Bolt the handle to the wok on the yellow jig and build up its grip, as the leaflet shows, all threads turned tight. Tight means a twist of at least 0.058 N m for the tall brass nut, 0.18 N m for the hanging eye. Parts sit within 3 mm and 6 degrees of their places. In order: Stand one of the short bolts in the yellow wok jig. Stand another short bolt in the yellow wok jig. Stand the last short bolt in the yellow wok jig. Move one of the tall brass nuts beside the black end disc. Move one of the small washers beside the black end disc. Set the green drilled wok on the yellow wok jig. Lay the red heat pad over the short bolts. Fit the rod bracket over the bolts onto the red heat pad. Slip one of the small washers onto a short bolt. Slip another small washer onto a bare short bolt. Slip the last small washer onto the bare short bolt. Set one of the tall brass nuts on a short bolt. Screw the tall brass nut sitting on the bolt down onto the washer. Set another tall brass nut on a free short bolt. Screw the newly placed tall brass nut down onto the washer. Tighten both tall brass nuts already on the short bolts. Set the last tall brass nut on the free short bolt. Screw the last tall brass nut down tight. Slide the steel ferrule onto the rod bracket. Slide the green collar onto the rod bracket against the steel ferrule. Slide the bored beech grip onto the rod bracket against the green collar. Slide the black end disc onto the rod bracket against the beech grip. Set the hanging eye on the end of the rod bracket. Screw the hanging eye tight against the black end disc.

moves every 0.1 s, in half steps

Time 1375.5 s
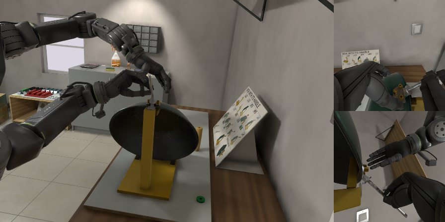C519 R488548423595512472528430566003t512533604i517549606m503549606r489545602l477545592e420564347 L492552444515585449404500473064t513497605i518423606m504419605r489418602l477418589e415510519

Rt500498500i500502500m500503500r501503500l500503500 L499502496507498503500t499490500i500509500m500512500r500511500l500506503
Rt500498500i500503500m500503500r500503500l500503500 L499502496508498502500t499488500i500511500m500512500r500512500l500509502
Rt500498500 L498502497509496503500t500485500i500511500m500512500r500512500l500514501
L497502495509496503500t500488500i500511500m500512500r500512500l500513500
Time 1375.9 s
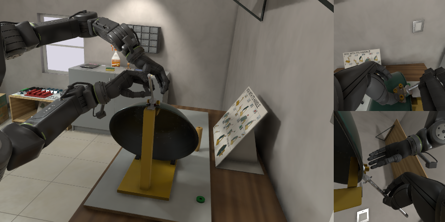C519 R489548423595512472529430566008t512531604i517551606m503552606r490549602l477548592e420564347 L492553444514587453404500471036t512483605i518436606m504433605r489432602l477430592e417509518

Ri500499500r500501500l500501500 L497502495509496503500t500490500i500513500m500512500r500512500l500511500
Rt500499500i500499500l500501500 L497502495509496503500t500497500i500507500m500512500r500512500l500512500
Rt501498500m500499500r500503500l500505500 L497502495511494502500t500497500i500506500m500506500r500506500l500505500
Rr500502500l500504500 L497504495511494502500t500499499i500503499m500501499r500505500l500505500
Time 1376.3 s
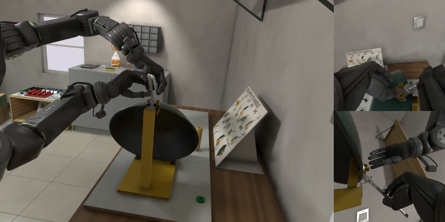C519 R489548423595512472528430566009t512530604i517551606m503552606r490550602l477550592e420564347 L492553444513590459405500469015t512475605i518447606m504447606r489446603l477444592e419508516

L497504495511496502500t501494498i500505498m500500499l500503500
Rt500499500 L497502495509496503500t500498500i500501500m500502500l500502500
L497502495509496503500t500496499i500502499m500502500l500501500
L497502495507496503500t501493498i500504499m500503499
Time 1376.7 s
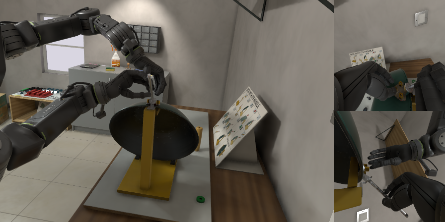C519 R489548423595512472528430566010t513528604i517551606m503551606r490551602l477553592e420564347 L492554444513593464406500466010t513471604i518450605m504448605r489448602l477446592e421506513

L498502497507498503500t500501500i500499500m500501500
hold
L498500497503498501500t499505502
hold
